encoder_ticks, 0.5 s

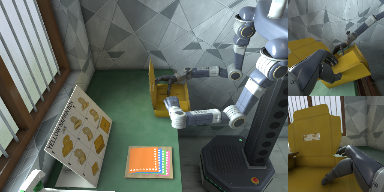R joints 0 4 7 78 93 -33 -54, 573 -108 837, 50 71 -50, 82 -20 53, 96, tips 29 -13 122, 21 99 126, 4 107 125, -12 106 122, -28 104 103. L joints 15 28 1 70 72 -100 -85, 498 113 875, 8 -56 -82, -12 81 -57, 34, tips 15 -22 125, 21 -71 125, 4 -70 125, -12 -72 122, -28 -74 109. Torso joints 573. Base. Camera 560 1091 1730, 8 -78 -62, -100 -6 -6
2046,2096,2124,2934,3107,1674,1431,96,29,-13,122,21,99,126,4,107,125,-12,106,122,-28,104,103,2218,2369,2063,2841,2868,909,1084,34,15,-22,125,21,-71,125,4,-70,125,-12,-72,122,-28,-74,109,573,0,0,2048

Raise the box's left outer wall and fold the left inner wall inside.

2041,2096,2123,2917,3146,1677,1375,96,14,-17,120,23,98,126,4,107,125,-12,107,122,-28,103,103,2220,2360,2080,2820,2904,913,1059,34,15,-22,125,21,-72,125,4,-71,125,-12,-73,122,-28,-74,109,572,0,0,2048
